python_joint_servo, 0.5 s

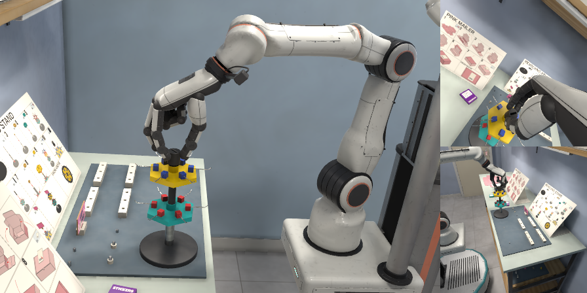R joints -20 -16 105 -32 65 9, 530 143 281, 1 3 -100, 100 -3 1, 20, tips 22 46 176, 34 85 178, 9 90 178, -14 61 79, -31 59 73. Torso joints 334. Base. Camera 543 1111 721, -11 -91 -40, -99 8 9
arm.servo_j([-0.342, -0.272, 1.828, -0.559, 1.137, 0.151])
arm.gripper.move(0.020)
arm.move_thumb(0.022, 0.046, 0.176)
arm.move_index(0.034, 0.085, 0.178)
arm.move_middle(0.009, 0.090, 0.178)
arm.move_ring(-0.014, 0.061, 0.079)
arm.move_little(-0.031, 0.059, 0.073)
torso.move(0.334)
base.move(0.000, 0.000, 0.000)

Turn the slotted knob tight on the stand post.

arm.servo_j([-0.547, -0.094, 1.659, -1.142, 1.675, 0.840])
arm.gripper.move(0.006)
arm.move_thumb(0.022, 0.059, 0.172)
arm.move_index(0.033, 0.078, 0.176)
arm.move_middle(0.009, 0.084, 0.176)
arm.move_little(-0.030, 0.059, 0.073)
